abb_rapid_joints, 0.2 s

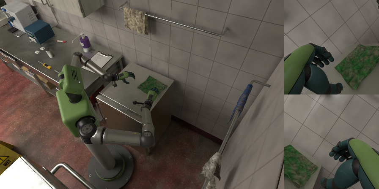R joints 85 35 -111 103 151 28 -60, 605 25 1008, 46 49 -74, 57 47 67, 55, tips 15 12 124, 21 82 125, 4 82 126, -12 82 121, -28 85 109. L joints 78 75 -104 133 -5 -56 96, 509 266 999, 51 -3 -86, -86 4 -51, 55, tips 15 -12 124, 21 -82 125, 4 -82 125, -13 -82 121, -28 -84 109. Camera 187 -870 2253, 21 59 -78, 90 -43 -8
T_ROB_R: MoveAbsJ [85.1,35.1,-110.9,103.1,151.1,28.4,-59.6], vmax, fine, tool0;
T_ROB_R: g_MoveTo 54.9;
T_ROB_R: Set_thumb [15.1,11.6,124.2];
T_ROB_R: Set_index [20.6,81.6,125.3];
T_ROB_R: Set_middle [3.9,81.5,125.6];
T_ROB_R: Set_ring [-12.4,82.5,121.1];
T_ROB_R: Set_little [-27.6,84.7,109.0];
T_ROB_L: MoveAbsJ [77.7,75.2,-104.3,133.5,-5.0,-55.6,95.5], vmax, fine, tool0;
T_ROB_L: g_MoveTo 55.1;
T_ROB_L: Set_thumb [15.2,-12.1,124.3];
T_ROB_L: Set_index [20.9,-82.3,125.3];
T_ROB_L: Set_middle [4.0,-82.0,125.0];
T_ROB_L: Set_ring [-12.5,-82.0,121.3];
T_ROB_L: Set_little [-27.8,-84.0,109.4];

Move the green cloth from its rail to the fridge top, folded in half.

Stop;
